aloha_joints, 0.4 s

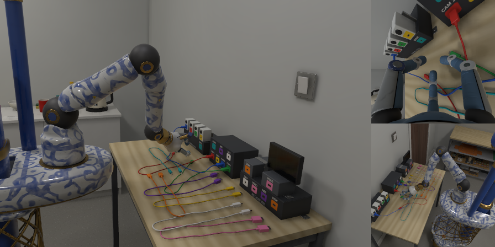R joints 30 51 36 131 -19 -42 150, 572 126 65, 73 44 -53, -44 -29 -85, 33, tips 0 -24 146, 21 12 146, -21 12 146. Torso joints 514. Base. Camera 59 -1050 547, 38 88 -27, 92 -39 4
[0.528, 0.894, 0.626, 2.278, -0.328, -0.725, 2.617, 0.23, 0.000, -0.024, 0.146, 0.021, 0.012, 0.146, -0.021, 0.012, 0.146, 0.514, 0.000, 0.000, 0.000]

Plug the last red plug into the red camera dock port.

[0.696, 0.990, 0.884, 2.113, -0.635, -0.079, 2.538, 0.23, 0.000, -0.024, 0.146, 0.021, 0.012, 0.146, -0.021, 0.012, 0.146, 0.514, 0.000, 0.000, 0.000]
